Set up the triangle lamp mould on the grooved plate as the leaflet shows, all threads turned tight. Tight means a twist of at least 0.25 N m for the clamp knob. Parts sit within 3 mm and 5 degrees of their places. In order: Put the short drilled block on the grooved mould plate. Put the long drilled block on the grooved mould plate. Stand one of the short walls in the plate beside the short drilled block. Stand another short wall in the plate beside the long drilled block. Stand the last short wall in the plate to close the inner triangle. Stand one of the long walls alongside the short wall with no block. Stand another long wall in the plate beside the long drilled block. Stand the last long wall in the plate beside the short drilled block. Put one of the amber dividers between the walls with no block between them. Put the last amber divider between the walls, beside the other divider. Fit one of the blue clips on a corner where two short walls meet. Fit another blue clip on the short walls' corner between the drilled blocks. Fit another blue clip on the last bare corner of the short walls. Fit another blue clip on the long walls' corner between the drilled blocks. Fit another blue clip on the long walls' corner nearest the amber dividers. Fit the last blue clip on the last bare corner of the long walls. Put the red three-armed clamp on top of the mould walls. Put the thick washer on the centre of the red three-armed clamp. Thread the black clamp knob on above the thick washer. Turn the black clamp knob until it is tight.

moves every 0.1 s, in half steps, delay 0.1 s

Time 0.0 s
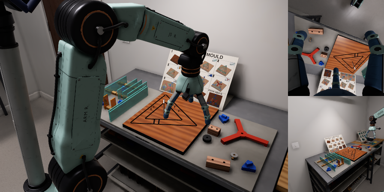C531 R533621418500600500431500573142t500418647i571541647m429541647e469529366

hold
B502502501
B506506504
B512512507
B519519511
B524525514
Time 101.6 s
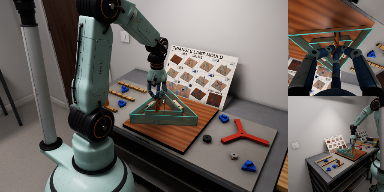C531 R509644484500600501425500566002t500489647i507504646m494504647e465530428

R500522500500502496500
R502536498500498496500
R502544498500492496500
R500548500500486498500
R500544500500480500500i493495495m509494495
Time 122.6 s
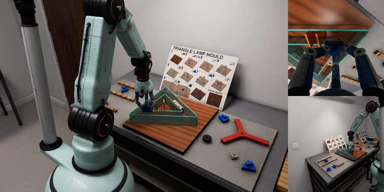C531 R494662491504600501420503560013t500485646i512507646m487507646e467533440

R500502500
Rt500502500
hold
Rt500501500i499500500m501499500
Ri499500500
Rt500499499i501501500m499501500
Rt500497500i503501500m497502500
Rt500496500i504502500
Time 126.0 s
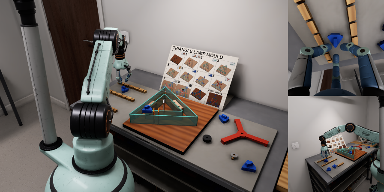C531 R457669575500600500401500489026t500479646i518511646m482510646e456579492

hold
hold
hold
R502514500
R502528500
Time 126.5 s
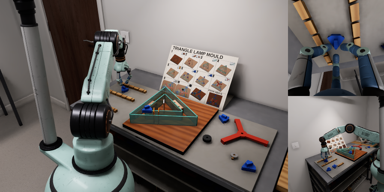C531 R457672575500600500401500489026t500479646i518511646m482510646e456580493

R500534500
R500528500
R500518500
hold
hold
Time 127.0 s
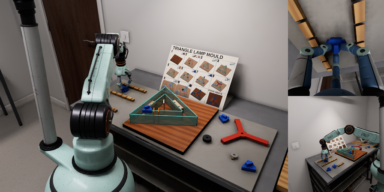C531 R457678575500600500401500489026t500479646i518511646m482510646e456583494

Rt500503500i496498500m504498500
hold
Rt500503501i496498500m504498500
Rt500503501i496498500m504497500
Rt500504500i496498500m504497500
Rt500505500i496497500m504497500
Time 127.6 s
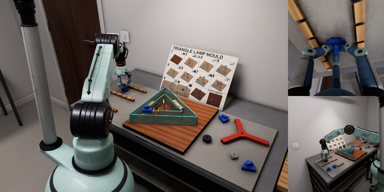C531 R457678575500600501401500489015t500484647i513508647m487507647e456583494

Rt500505500i496497500m505497500
Rt500502499i498498498m503499498
Rt500504497i493496496m507496496
Rt500505496i493496495m507496495
Rt500505497
hold
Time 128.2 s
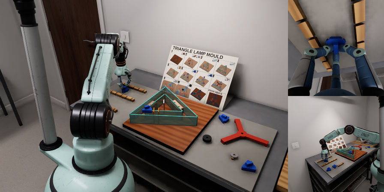C531 R457678575500600500401500489011t500485646i511507646m489506646e456583494

Ri494497497m506497497
hold
hold
R500486500
R502468500
R506440496500502502500
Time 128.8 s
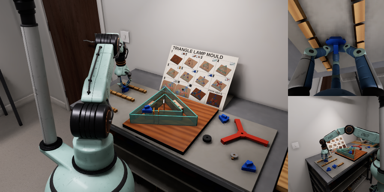C531 R457676575500600501401500489011t500486646i511507646m489506646e456581493

R515418489500504502500
R539412469500512500500
R562422449500522500500
R584448433500530500500
R596476424498534500500
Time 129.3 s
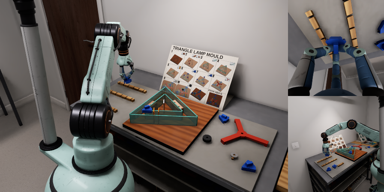C531 R468656567500600502400500501011t500486646i511507646m489506646e462564482

R601494422498534500500
R601498422498534500500
R603500420498536500500
R601500420498536500500
R601500422498534500500
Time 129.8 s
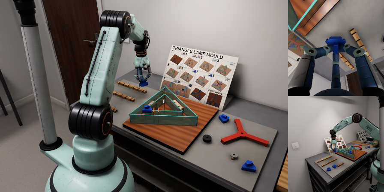C531 R495655546500600501406499533011t500486646i511507646m489506646e474553469

R598500424498534498500
R590500431500530498500
R577500440500526500500
R549510460498518500500
R524516482498508498500
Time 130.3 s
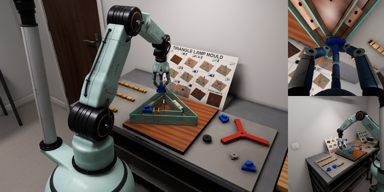C531 R519655527500600501419499558011t500486646i511507646m489506646e482550461

R508512495
R502504498
hold
hold
R500508502498502500500
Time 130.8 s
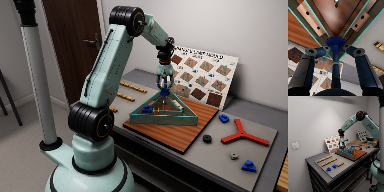C531 R521657526501600501420500560011t500486646i511507646m489506646e482550461

R500514504496504502500t500503499i496497498m504498498
R500518504i497497498m503498498
R500518502t500502500i497498499m503498499
R500518500t500502499i497498499m503499499
R500516500m502499499
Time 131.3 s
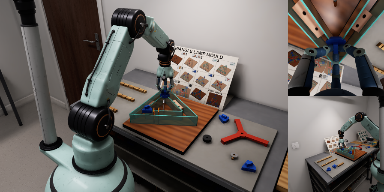C531 R521661527500600499421501561012t500485647i512507646m489506646e484553463

R500510500
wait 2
Rt500501500i499499500m501499500
Rt500501500i501500500m501500500
Rt500498500i502501500m498501500
Rt500496500i504502500m496502500
Rt500495500i504502500m496502500
Rt500497500i504502500m496503500
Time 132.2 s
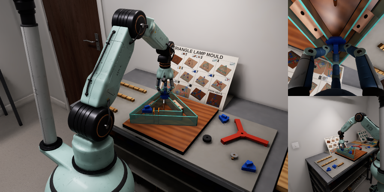C531 R521663527500600499421501561018t500482646i514508647m486507646e484553464

Rm497502500
hold
hold
hold
R500488500
R498476500500502500500t500499500i501501500m499501500
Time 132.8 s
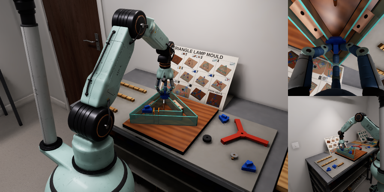C531 R521662526500600499421501561024t500480646i518510647m483510646e484553464

R488466501500508500500
R476462504500516500500
R449474506500532500500
R421492510500550500500
R399500512500564498500
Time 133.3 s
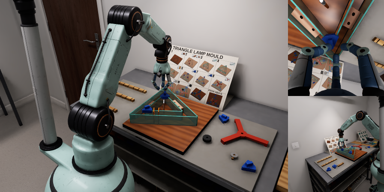C531 R513655527500600499433501574026t500479646i518511647m482511646e478548461

R385500513500572498500
R380500514500576500500
R382500515500578502500
R380500514500580500500
R381500512500578500500
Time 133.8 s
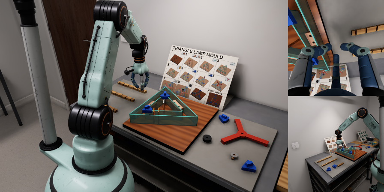C531 R482655531501600499496501600026t500479646i518511647m482511646e465544461

R381500512502576500500
R380500514502578502500
R380500514502578502500
R382504515502578500500
R389518513500574500500
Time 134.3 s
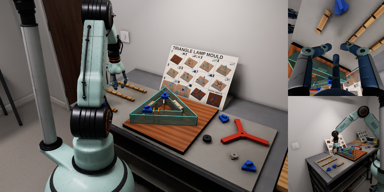C531 R449655534501600500563499578026t500479646i518511647m482511646e452544463

R397536512500566502500
R429556508502548502500
R457568505502530502500
R482556503
R494536502502504500500
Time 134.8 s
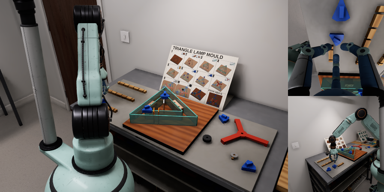C531 R429668537501600500591499542026t500479646i518511647m482511646e445551471

R500518500
hold
hold
hold
R502514500
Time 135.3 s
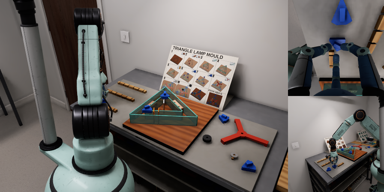C531 R429671537501600501591499541026t500479646i518511647m482511646e444552472

R502526500498500502500
R500532500
R500530502
R500518500
hold
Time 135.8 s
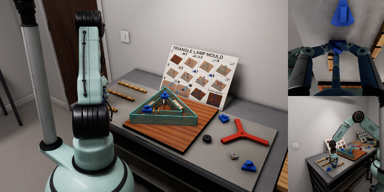C531 R429678537500600499591500541026t500479646i518511647m482511646e444555476

hold
R500500500t500505500i496497500m504498500
hold
Ri495497500m504497500
Rt500505500i495497500m504497500
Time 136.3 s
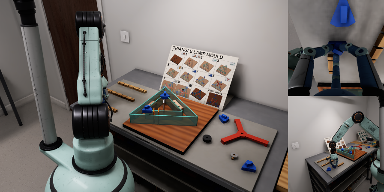C531 R429678537500600500591500541018t500484646i515508647m485509646e444555476

Rt500505500i495498500m504497500
Rt500505500i495497500m504498500
Rt500501499i497499498m502499499
Rt500504497i493496496m506497496
Rt500505497i492496495m508496496
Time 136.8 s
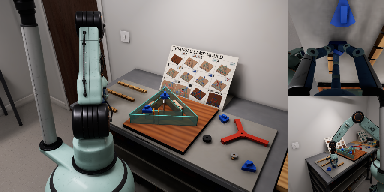C531 R429678537500600500591500541012t500486647i512507647m487507647e444555476

Rm507496496
Ri493496496
hold
hold
R500488500
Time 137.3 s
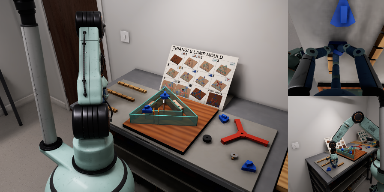C531 R429678537500600500591500541011t500487646i512506646m488507646e444555476

R500470500
R500442498500498500500
R504420496500496500500
R521402490500488500500
R540398481500478500500
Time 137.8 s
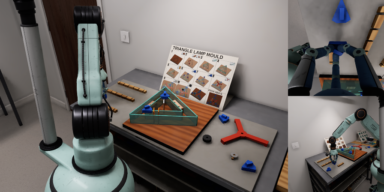C531 R431661536500600500589500545011t500487646i512506646m488507646e446547467

R569414467500464500500
R594442457498450500500
R606470450498442500500
R612490449498438500500
R613500447500438498500
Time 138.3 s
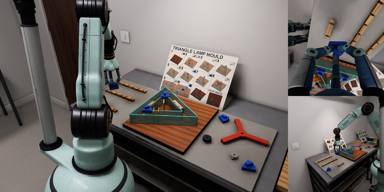C531 R458647523499600500555500584011t500487646i512506646m488507646e456537451

R615502447500438498500
R615502445498438498500
R617500445498438498500
R615500447500438498500
R615502447500436498500
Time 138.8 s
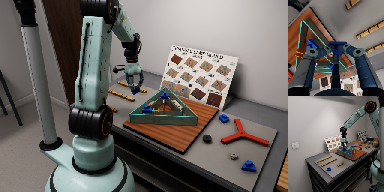C531 R486647510500600501506499600011t500487646i512506646m488507646e464534442

R615502445498436498500
R615502447498438498500
R617502447498438498500
R617502445500436498500
R617502445500436498500
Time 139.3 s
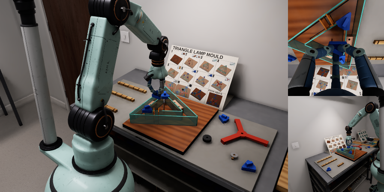C531 R517647496499600501449499586011t500487646i512506646m488507646e473535439

R611508449500440498500
R592528459498452498500
R567548469498464496500
R537550483500480496500
R515536493500492498500
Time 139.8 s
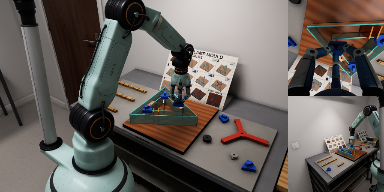C531 R537655487500600501420499560011t500487646i512506646m488507646e484539441

R502520498
hold
hold
hold
R502506498t500504498i495497497m506498497
R502512496500500498500t500503499i496498498m505499498
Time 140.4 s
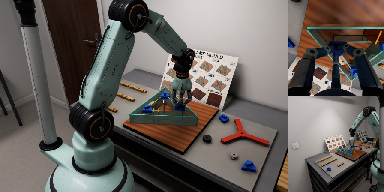C531 R538657486500600501420500560011t500487646i512506646m488507646e486540442

R500518498m504499498
R500520500t500502499
R500518500i496498499m503498499
R500516500
Ri496499499
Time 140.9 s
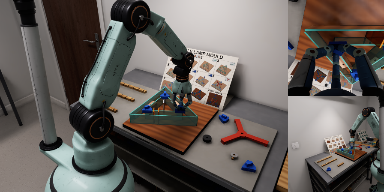C531 R538662486501600501420500560012t500487646i512507647m487507646e487542443

hold
Ri497499498
Rm503499498
Rt500501500i498499499m502499499
Ri499500500m501500500
Rt500499500i501500500m499500500
Rt500497500i503502500m497502500
Rt500494500i504503500m495503500
Rt500494500i505504500m495503500
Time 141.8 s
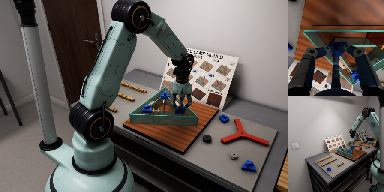C531 R538662486501600501420500560016t500485646i514508647m486508646e487542443

Ri504502500m497502500
Ri502501500
hold
hold
R500488500
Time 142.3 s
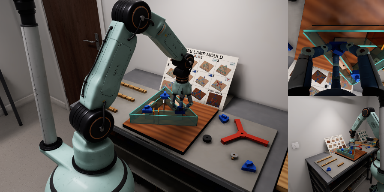C531 R538663486501600501420500560026t500480646i518510647m482510646e487542443

R502476500t500499500
R514466499
R530464500500502502500
R562476501500506502500
R590492501500510500500
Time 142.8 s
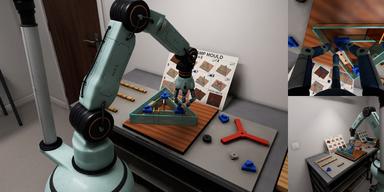C531 R545655486500600501421500561026t500479646i518510647m482510646e489542442

R610500501500512500500
R620500502500514500500
R622502500500514500500
R622504500500514498500
R616518501500512498500
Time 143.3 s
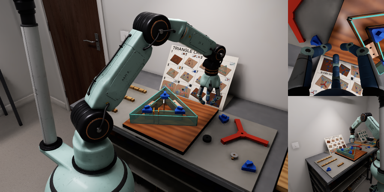C531 R576655486500600500429499571026t500479646i518510647m482510646e508557446

R606536503500512498500
R576558500500510498500
R546570500
R522558502500502498500
R506538502
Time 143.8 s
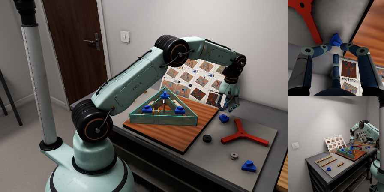C531 R594669486499600500434500575026t500479646i518510647m482510646e522577449

R500518502
hold
hold
hold
R500514500
R500528500
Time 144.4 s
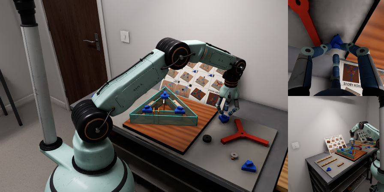C531 R595671487500600500434500575026t500479646i518510647m482510646e522578449

R498534500500502500500
R498528500
R500518500
R500506500
hold
